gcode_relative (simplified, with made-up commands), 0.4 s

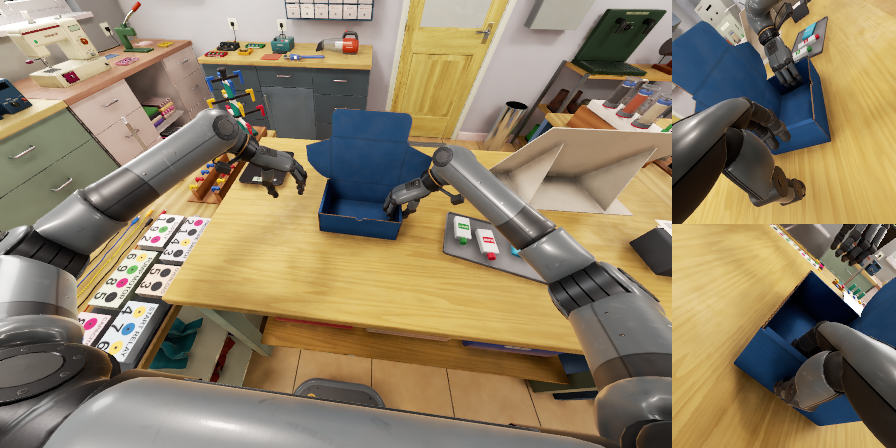R 608 -133 38, -1 -1 -100, -1 100 -1, 3, tips 16 43 122, 25 63 124, 6 62 123, -14 61 120. L 580 196 141, 2 -7 -100, -34 94 -8, 51, tips 17 -13 124, 27 -81 125, 6 -81 124, -16 -81 121. Base. Head 7 50. Camera 130 8 562, 63 7 -77, 11 -99 0

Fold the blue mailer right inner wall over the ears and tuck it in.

T1 G91 G1 X-0.3 Y0.4 Z-0.3 A-0.4 B0.1 C0.0 S0.0
T2 G91 G1 X0.0 Y0.0 Z0.0 A0.0 B0.0 C0.0 S51.6
M100 (base) 13.6 0.0 -0.1
